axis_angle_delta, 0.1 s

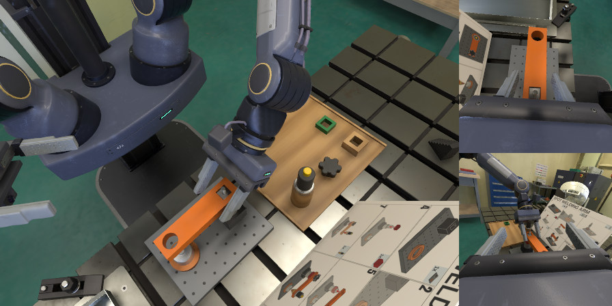R 373 -175 285, 55 83 -7, 81 -52 27, 110. L 487 -25 133, -1 -68 -74, -100 1 0, 60. Camera 691 -108 625, -44 29 -85, 67 74 -10

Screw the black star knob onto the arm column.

right position: 0.0 0.0 0.0; rotation: -0.30 -0.95 0.01 0.1
left position: 0.4 2.0 2.9; rotation: 0.99 0.01 0.17 3.0
